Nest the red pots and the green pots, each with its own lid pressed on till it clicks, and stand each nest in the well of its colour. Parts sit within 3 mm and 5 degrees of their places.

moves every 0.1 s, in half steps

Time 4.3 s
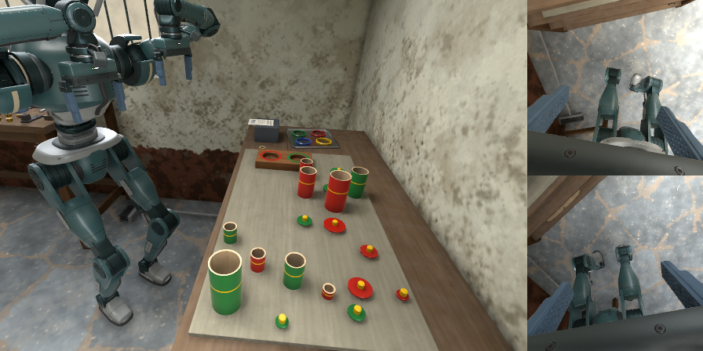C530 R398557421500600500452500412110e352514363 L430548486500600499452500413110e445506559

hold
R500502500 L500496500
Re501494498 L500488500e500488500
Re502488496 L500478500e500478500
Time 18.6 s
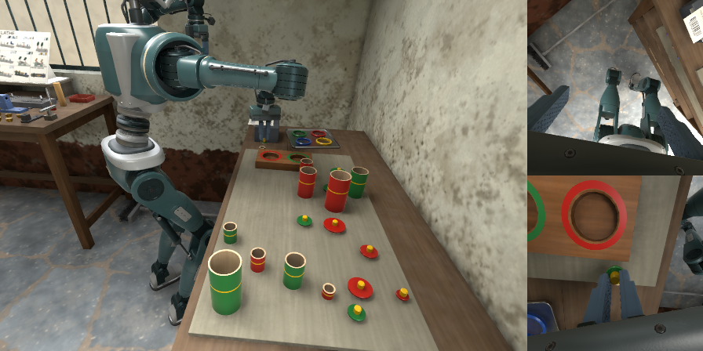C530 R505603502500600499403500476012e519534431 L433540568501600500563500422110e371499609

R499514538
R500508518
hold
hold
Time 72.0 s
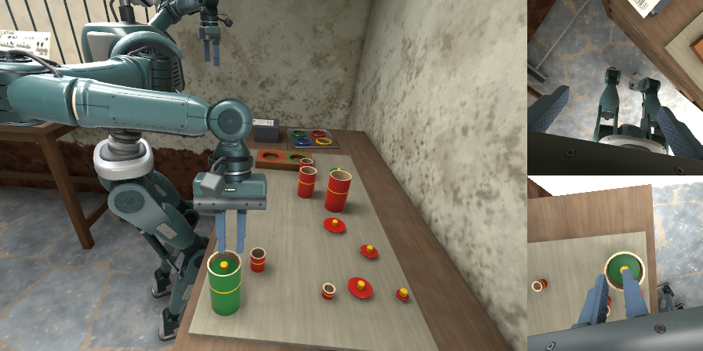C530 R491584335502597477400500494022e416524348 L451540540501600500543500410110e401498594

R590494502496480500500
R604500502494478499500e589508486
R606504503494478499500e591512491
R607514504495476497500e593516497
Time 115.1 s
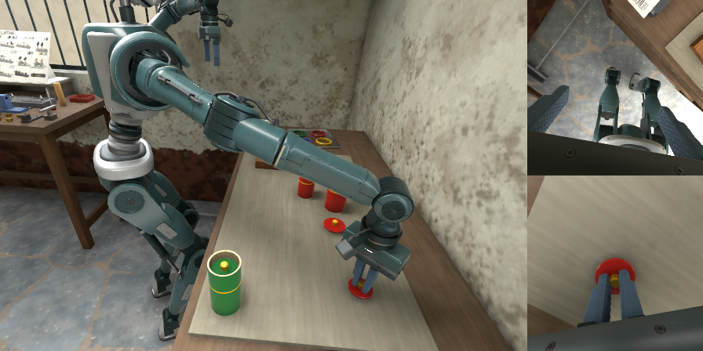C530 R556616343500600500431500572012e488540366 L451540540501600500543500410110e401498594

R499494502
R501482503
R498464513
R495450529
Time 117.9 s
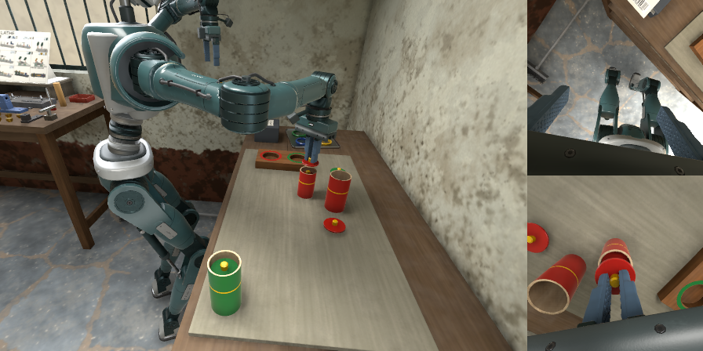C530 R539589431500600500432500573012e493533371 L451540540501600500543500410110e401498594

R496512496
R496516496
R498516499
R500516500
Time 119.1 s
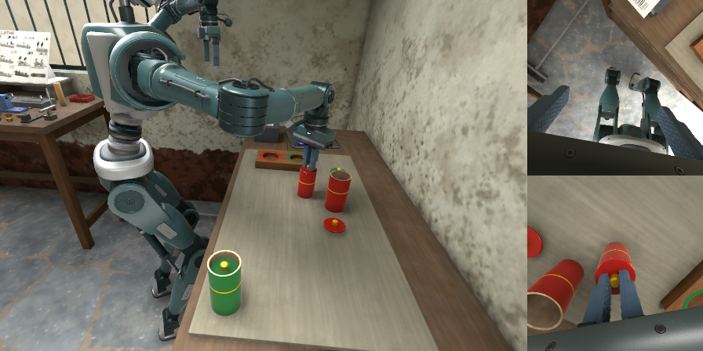C530 R538595430500600500432500573012e493535371 L451540540501600500543499410110e401498594

R499522497
hold
hold
hold
R499504497
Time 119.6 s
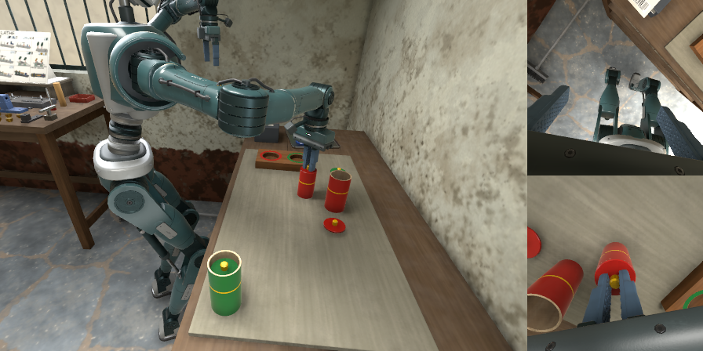C530 R538596430500600500432500573012e493535371 L451540540501600500543499410110e401498594

R499490497
R502466496
R504438497
R507416495
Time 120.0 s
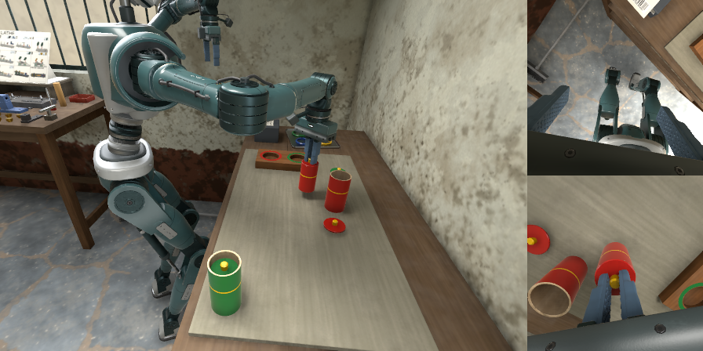C530 R538587430500600500432500573012e493534371 L451540540501600500543499410110e401498594

R511404492
R513400491
R516402490
R518420486e508474511
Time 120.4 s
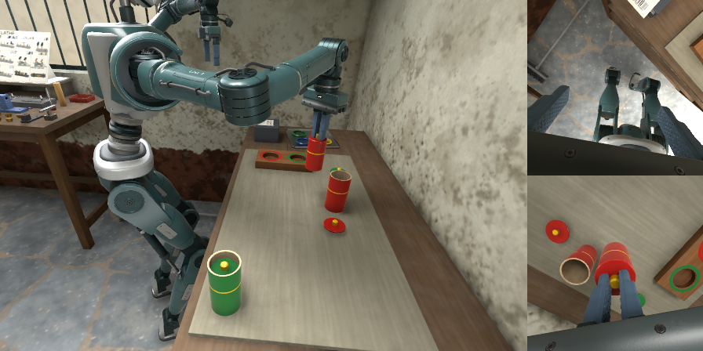C530 R541567427500600500432500573012e494530372 L451540540501600500543500410110e401498594

R525438481
R540464468
R552486459500498500500
R556502454
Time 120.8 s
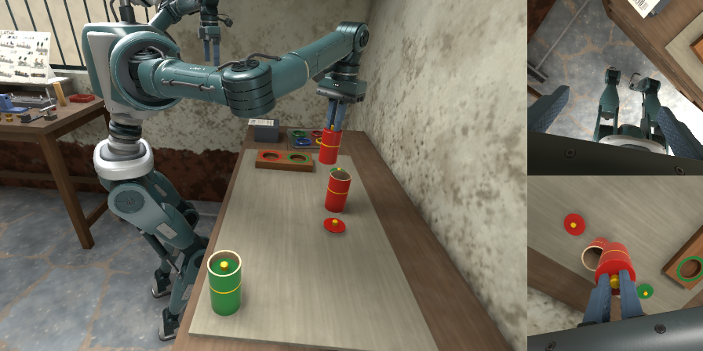C530 R550561421499600500431500572012e495526374 L451540540501600500543500410110e401498594

R553510457
R538514468
R524512478
R512506490
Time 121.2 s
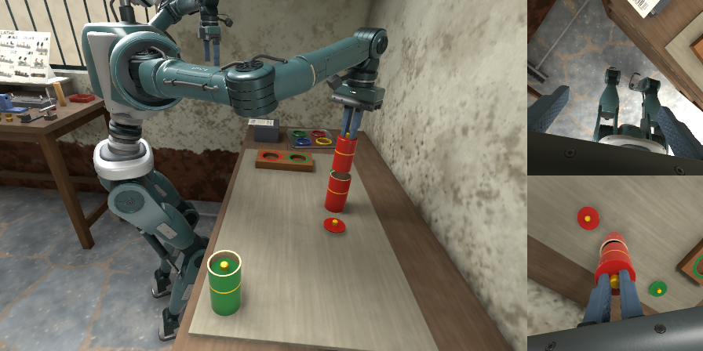C530 R558563415500600500431500572012e497527376 L451540540501600500543500410110e401498594

R504502497
hold
R500500500
hold
R500504500
R499510502501500498500
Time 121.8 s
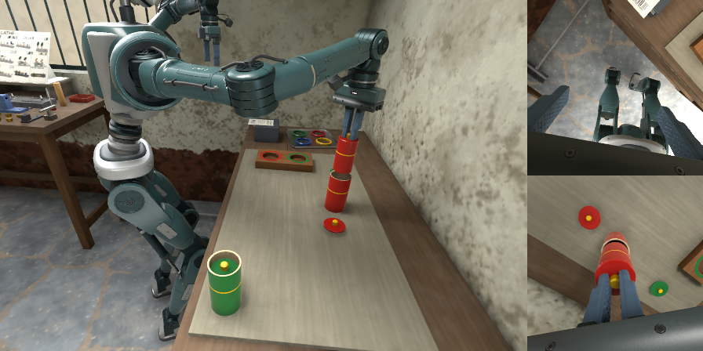C530 R558563415500600500431500572012e497527376 L451540540501600500543500410110e401498594

R500516500
R500516500
R500514500
R500512500
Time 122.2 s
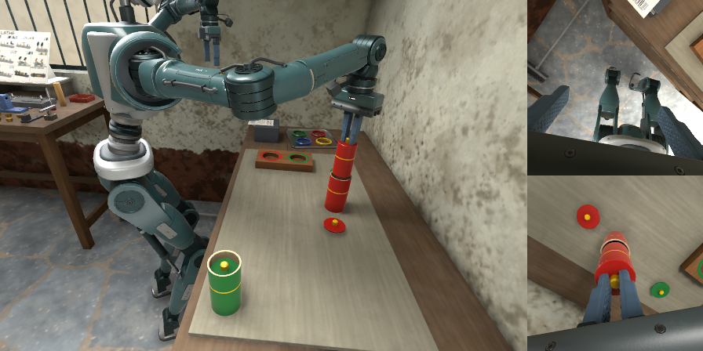C530 R558567415501600500431500572012e496528375 L451540540501600500543500410110e401498594

R500508500
R500506500
R500508500
R500512500
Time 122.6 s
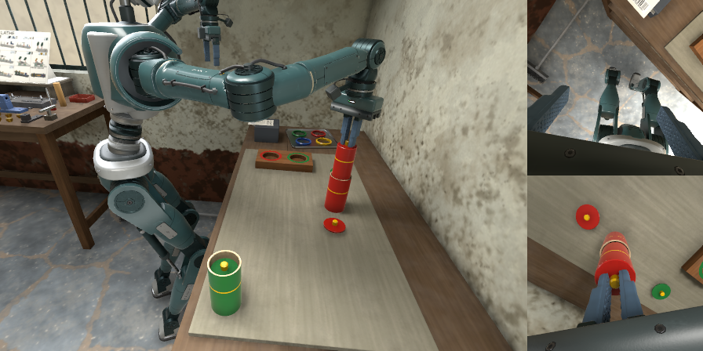C530 R558568415501600500431500572012e496529375 L451540540501600500543500410110e401498594

R500518500
R500524500
R500534500
R500542500
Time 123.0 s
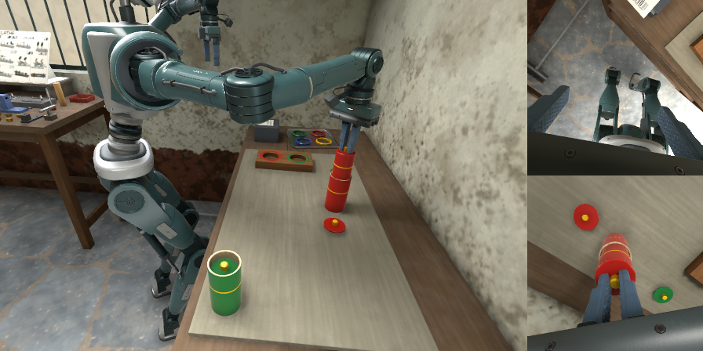C530 R558574415501600500431500572012e496530374 L451540540501600500543500410110e401498594

R498554499
R498562499
R500562500
R500556500
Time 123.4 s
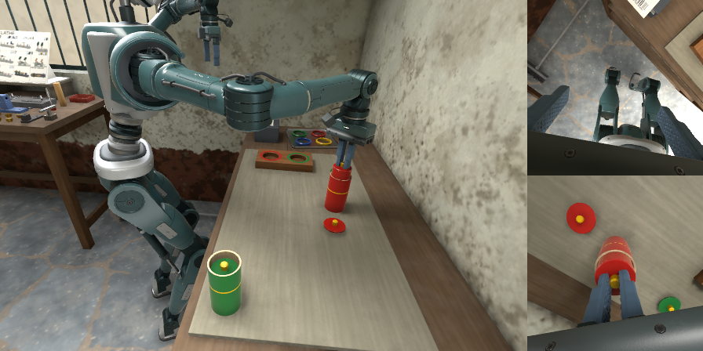C530 R558586415500600500431500572012e495533374 L451540540501600500543500410110e401498594

R500544500
R500530500
R500520500
R500512500
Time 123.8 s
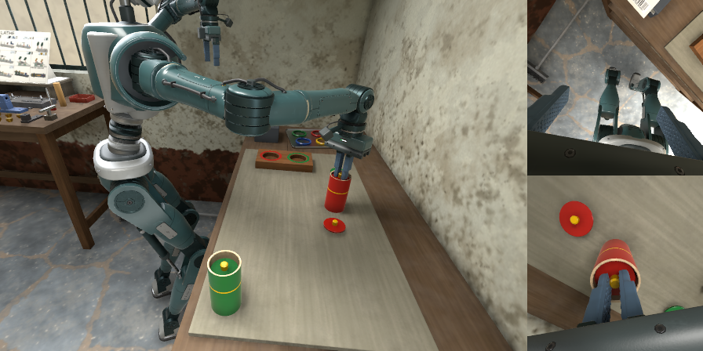C530 R558593415500600501431500572012e495535374 L451540540501600500543500410110e401498594

R500510500
R500508500
hold
R500502500
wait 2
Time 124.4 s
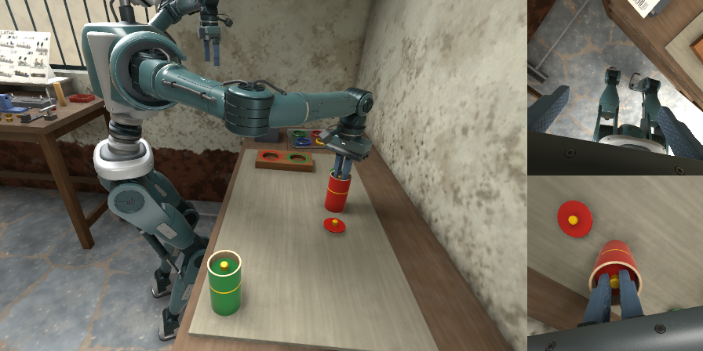C530 R558595415501600501431500572012e495536374 L451540540501600500543500410110e401498594

R500502500500500500510
R500502500500500500507
hold
hold
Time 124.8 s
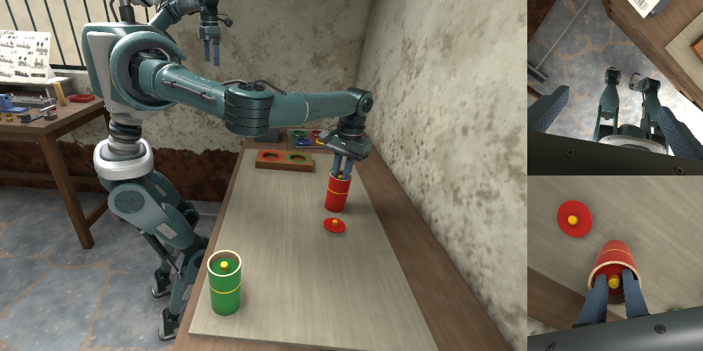C530 R558595415501600501431500572019e495536374 L451540540501600500543499410110e401498594

R501496498
R501486498
R501470498
R501454498e501480498
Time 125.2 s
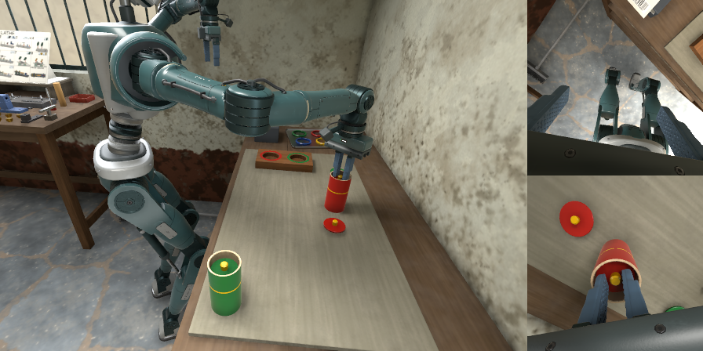C530 R558592415501600501431500572019e495535373 L451540540501600500543500410110e401498594

R497454487
R494466472
R487486454500500500513
R485502439
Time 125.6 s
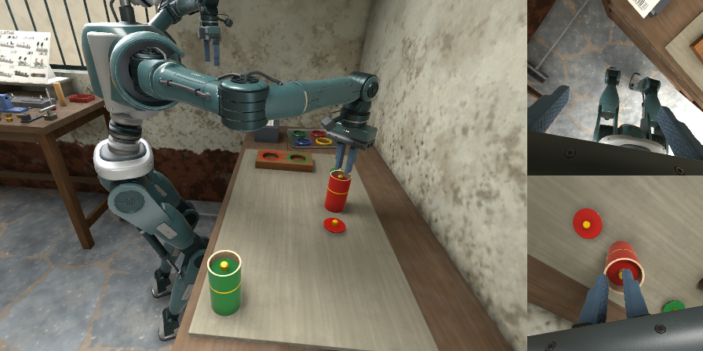C530 R557585409501600501431500572019e492532370 L451540540501600500543500410110e401498594

R484520437499500502500
R487538445
R490558457
R492574467
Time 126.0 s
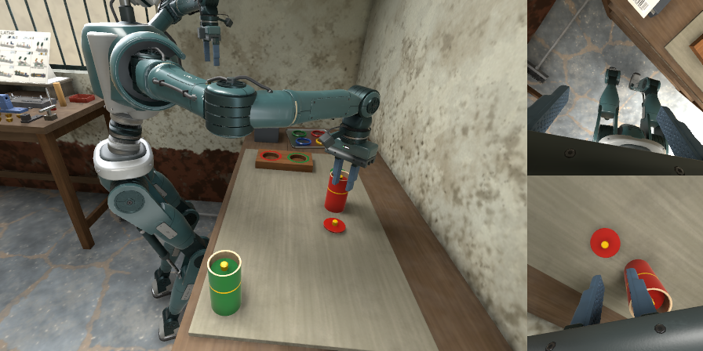C530 R554592398500600500431500572032e487533365 L451540540501600500543499410110e401498594

R494580472
R494574477
R495556482
R497538487
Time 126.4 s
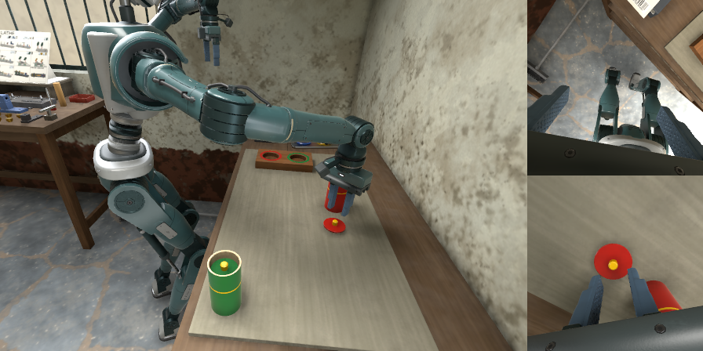C530 R553607393500600500431500572032e486536364 L451540540501600500543500410110e401498594

R499522493
R499508497498500499500
hold
hold
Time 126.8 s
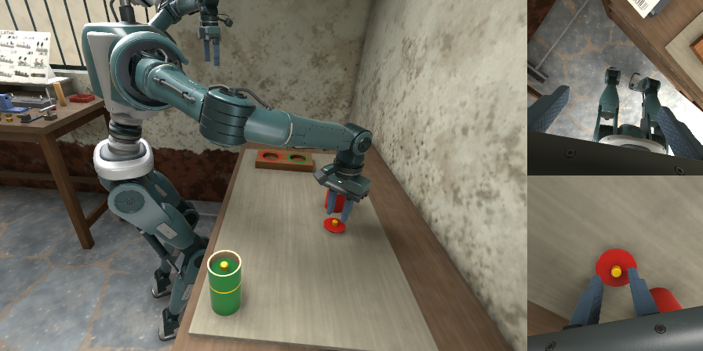C530 R553610392500600500431500572032e486537364 L451540540501600500543500410110e401498594

R500500500
R500504500
R499512502
R499520502
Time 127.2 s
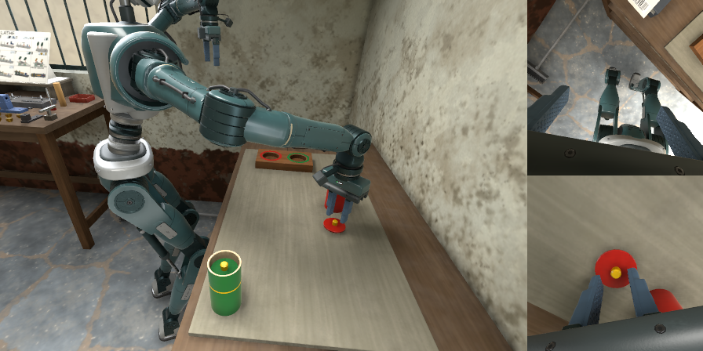C530 R553611392500600500431500572032e486537364 L451540540501600500543500410110e401498594

R499526502
R499524502
R499518502
R500512500
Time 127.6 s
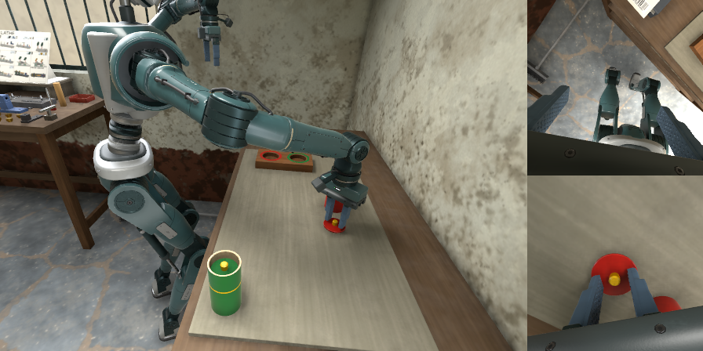C530 R553616393500600500431500572032e487538365 L451540540501600500543500410110e401498594

hold
hold
R500498500502500501468
hold
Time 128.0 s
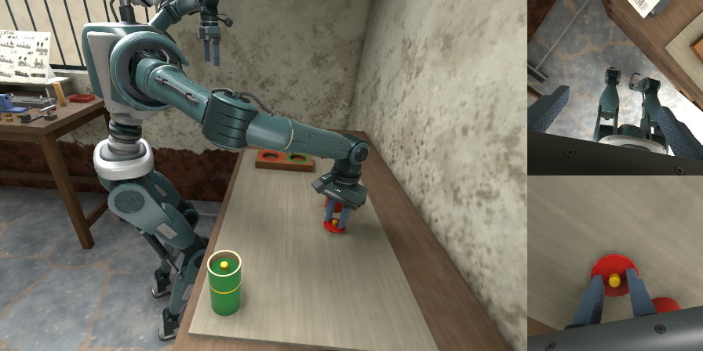C530 R553616393500600500431500572024e487538365 L451540540501600500543500410110e401498594

R501500498500500500500
hold
R500500500
hold
hold
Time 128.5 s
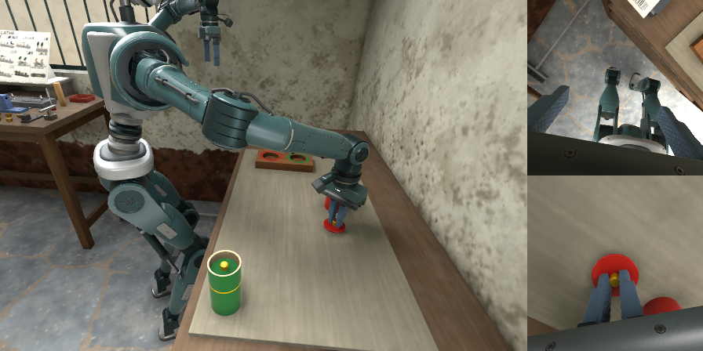C530 R553616393500600500431500572012e487538365 L451540540501600500543500410110e401498594

R500490500
R500476500
R501458503
R500442504
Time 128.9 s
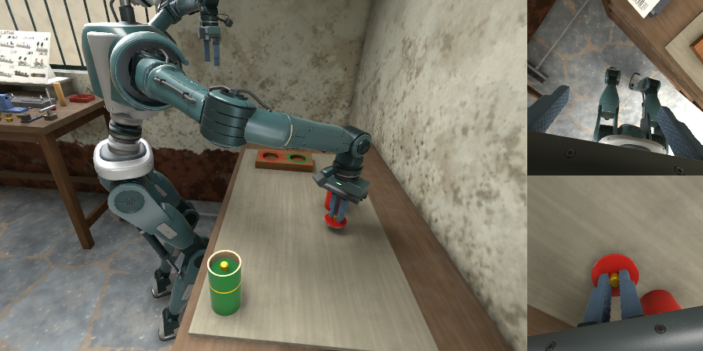C530 R553610393500600500431500572012e486537365 L451540540501600500543500410110e401498594

R503422508
R503408508
R503406508
R504414511
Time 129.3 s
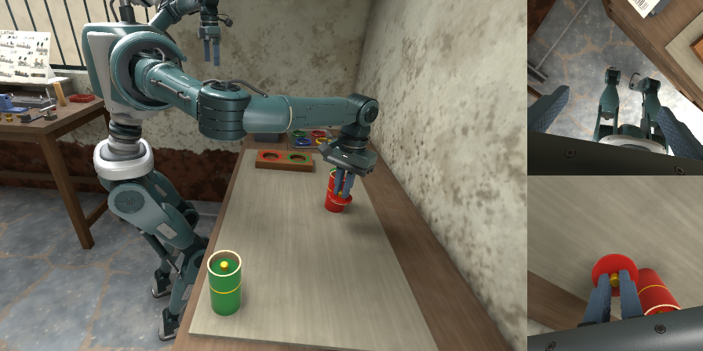C530 R553591394500600500431500572012e485534363 L451540540501600500543500410110e401498594

R505432521
R507452530
R512474548e527492522
R516490566e536494531
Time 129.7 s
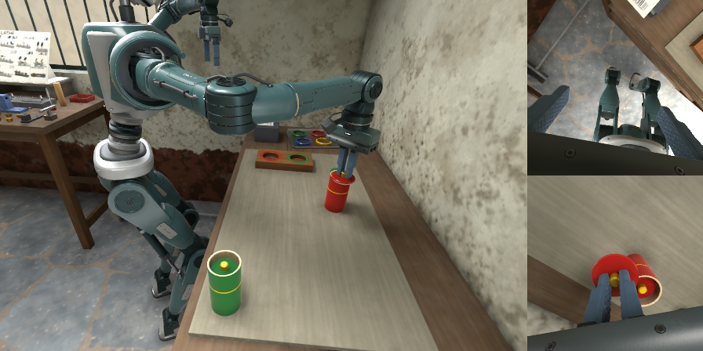C530 R555583400500600500431500572012e488532366 L451540540501600500543500410110e401498594

R518500571e535496533
R517504564
R512502548
R506502532
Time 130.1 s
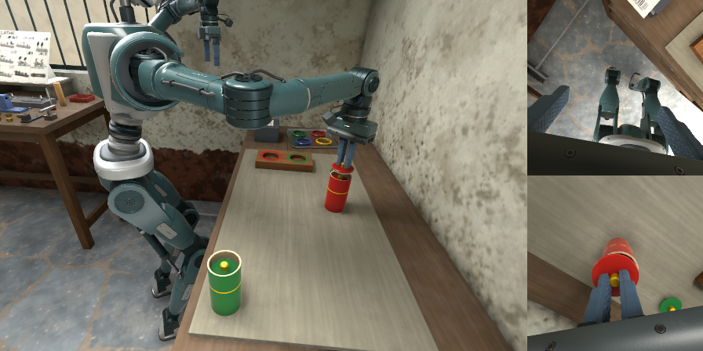C530 R558583414500600500431500572012e495532373 L451540540501600500543500410110e401498594

R504502515
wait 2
R500500500
hold
R501506498
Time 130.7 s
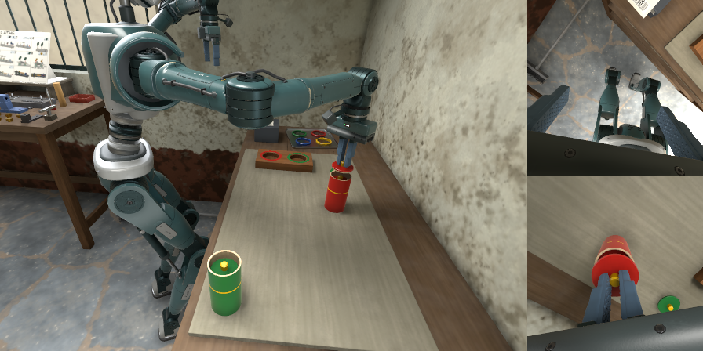C530 R558583415500600500431500572012e496532374 L451540540501600500543500410110e401498594

R499512497
R499516497
R500516500
R500514500
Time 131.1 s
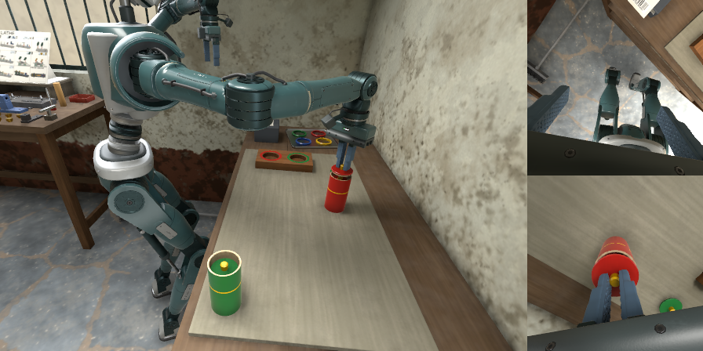C530 R558586415500600500431500572012e496533374 L451540540501600500543500410110e401498594

R500512500
R500510500
R500510500
R500510500
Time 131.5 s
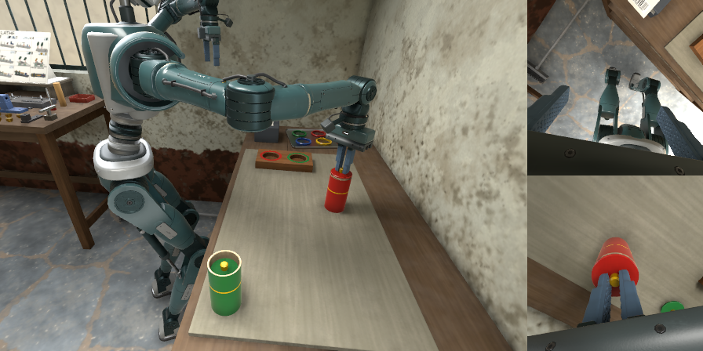C530 R558588415500600500431500572012e496533374 L451540540501600500543500410110e401498594

R500510500
R500510500
R500514500
R500518500
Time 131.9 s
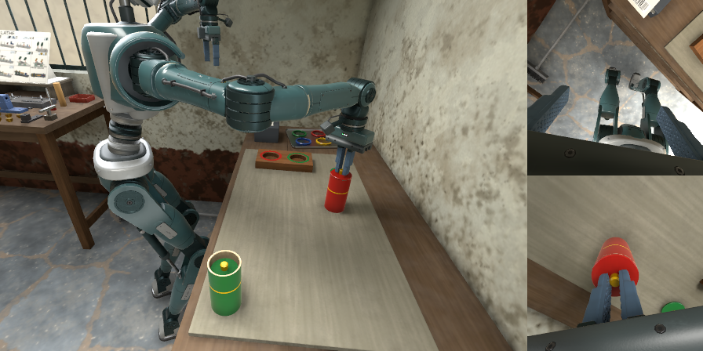C530 R558589415501600500431500572012e496534374 L451540540501600500543499410110e401498594

R499522497
hold
hold
hold
R500502500
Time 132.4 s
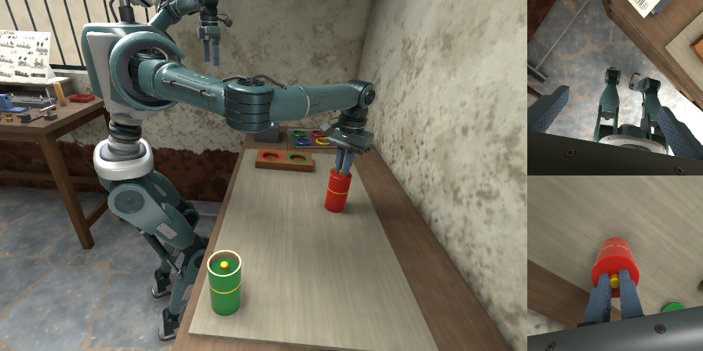C530 R558590415501600500431500572012e495534374 L451540540501600500543499410110e401498594

R497488501
R492468512
R482452527502500501500
R468454551
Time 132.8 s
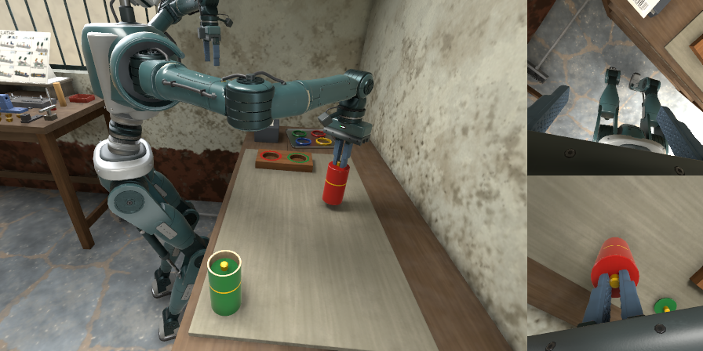C530 R556584419500600500431500572012e495533374 L451540540501600500543500410110e401498594

R457464570
R449470586
R443472592
R441474593
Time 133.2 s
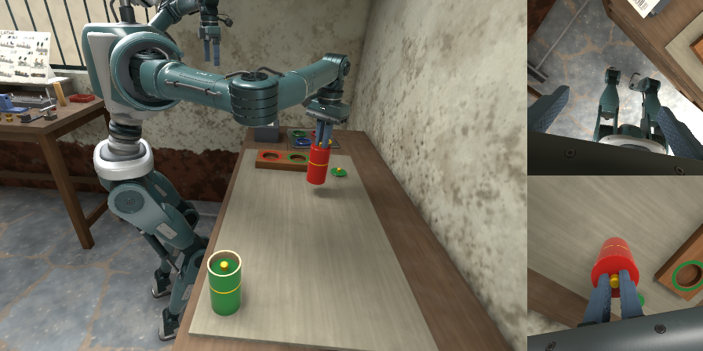C530 R544578436500600500431500572012e498532377 L451540540501600500543500410110e401498594

R441478593e523488531 Le500500500
R440484595
R440492595
R439498597
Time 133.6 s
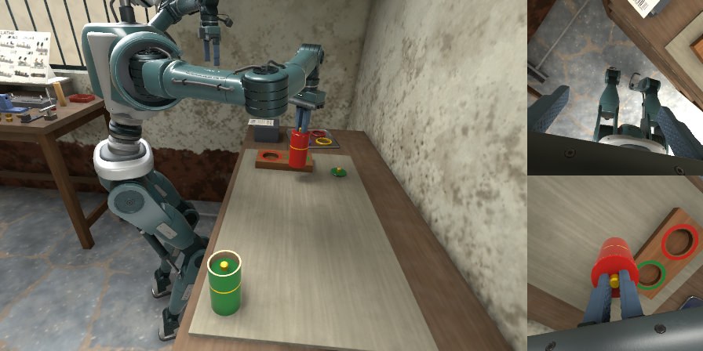C530 R531575455500600500431500572012e503530385 L451540540501600500543500410110e401498594

R440502595
R440504595
R441504593
R446506583e522496564
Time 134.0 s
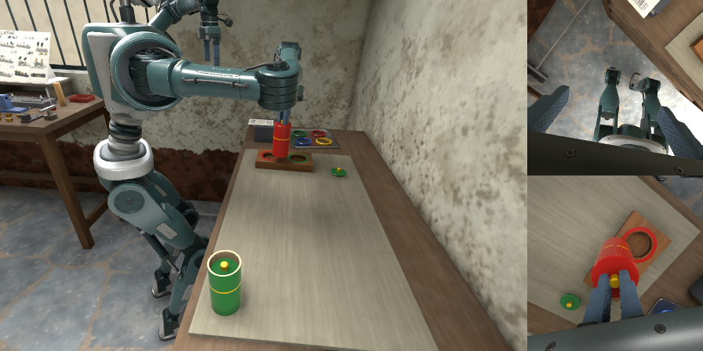C530 R518576474500600500431500572012e509531399 L451540540501600500543500410110e401498594

R455508569
R467510548
R480508532
R490504515
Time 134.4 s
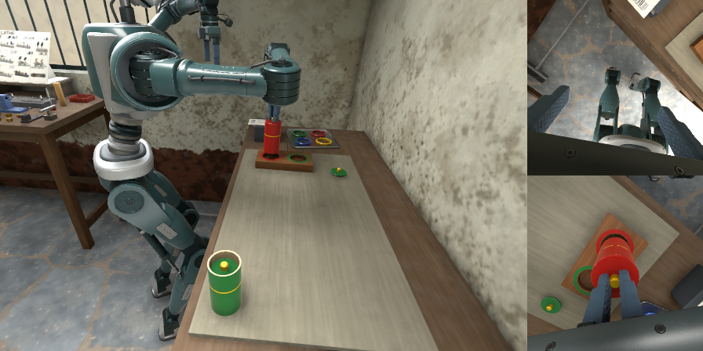C530 R512578483500600500431500572012e511531409 L451540540501600500543500410110e401498594

hold
hold
hold
R502506496501500498500
R502512496
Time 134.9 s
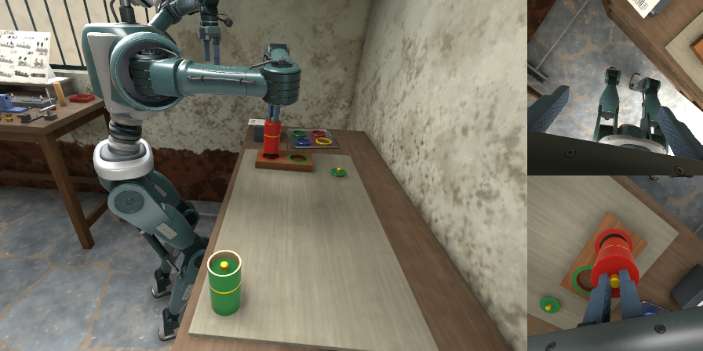C530 R512579483500600501431500572012e511531409 L451540540501600500543500410110e401498594

R500516496501500498500
R499516497
R501514498
R500512500
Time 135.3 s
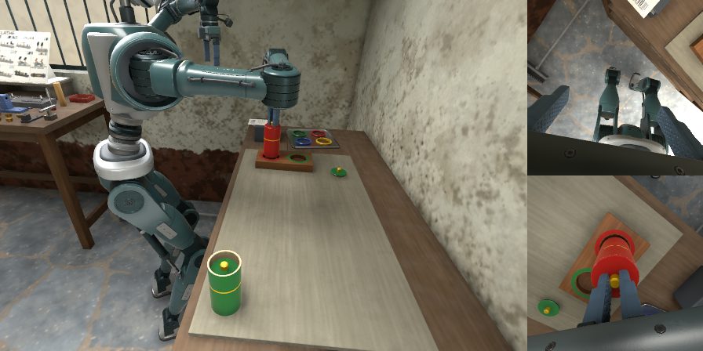C530 R512581483501600501431500572012e511532408 L451540540501600500543500410110e401498594

R500508500
R500506500
R500508500
R500512500
